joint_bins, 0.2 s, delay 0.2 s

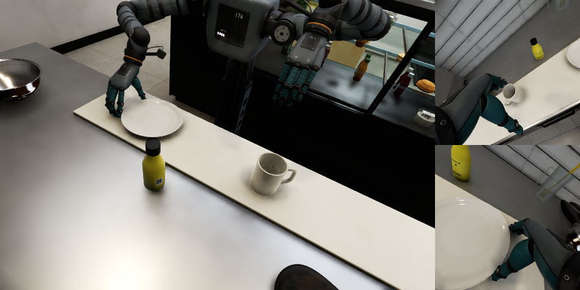R joints 62 53 -69 112 -134 70 -115, 489 -154 36, 0 14 -99, 100 -5 -1, 96, tips 15 -12 123, 21 106 124, 4 106 125, -13 107 122, -28 104 102. L joints -4 108 31 115 98 -74 35, 403 299 259, 0 0 -100, -100 0 0, 96, tips 15 12 123, 21 -106 124, 4 -106 125, -13 -107 122, -28 -104 102. Torso joints 768. Camera 1007 371 575, -68 -25 -69, -47 87 15

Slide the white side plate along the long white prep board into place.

131 110 125 126 121 139 138 255 128 128 128 128 128 128 128 128 128 128 128 128 128 128 128 128 128 128 128 128 128 128 255 128 128 128 128 128 128 128 128 128 128 128 128 128 128 128 128
